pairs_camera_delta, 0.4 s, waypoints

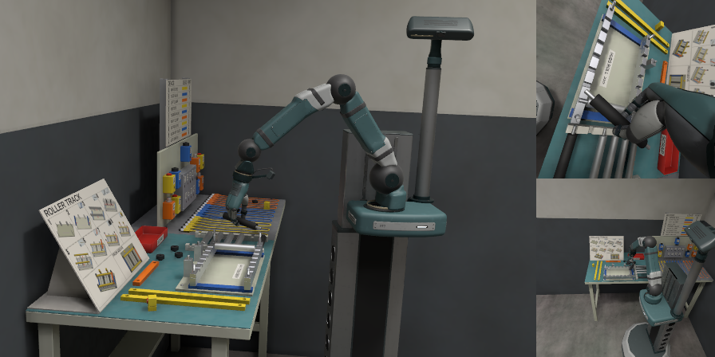R -94 138 1851, 9 77 64, -57 56 -60, 8, tips 16 31 125, 16 63 126, 7 45 63. Base. Camera 628, 4 -98 -19

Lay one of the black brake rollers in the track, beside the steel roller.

position x=-12 y=+11 z=-50 rotation rx=+5.4 ry=-21.2 rz=-12.7 grip=-8 thumb thumb_x=+2 thumb_y=+18 thumb_z=-5 index index_x=+2 index_y=-16 index_z=-6 middle middle_x=+0 middle_y=+0 middle_z=+0 | base forward=+0 left=+0 turn_left=+0.0
